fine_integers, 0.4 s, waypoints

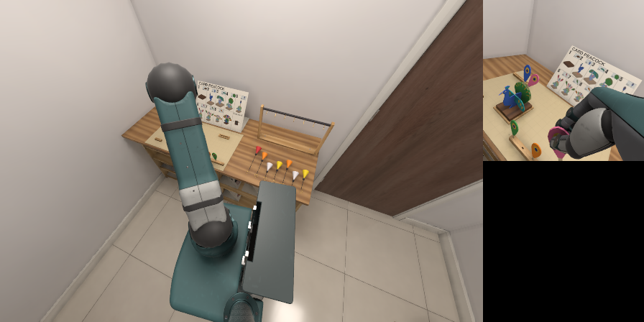R 365 -479 1042, 37 1 -93, 7 -100 2, 0, tips 15 40 125, 22 51 126, 4 54 126. Base. Head -78 54. Camera -46 102 1717, 12 -57 -81, -98 -21 0
36453,-47928,104230,30799,1093,5887,0,1518,3963,12454,2237,5136,12592,364,5368,12561,0,0,0,-13582,9497

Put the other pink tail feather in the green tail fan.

36555,-47935,104151,30848,1137,5932,0,1634,5312,11975,2054,4122,12195,464,4868,12261,9903,-345,-764,-13479,9510
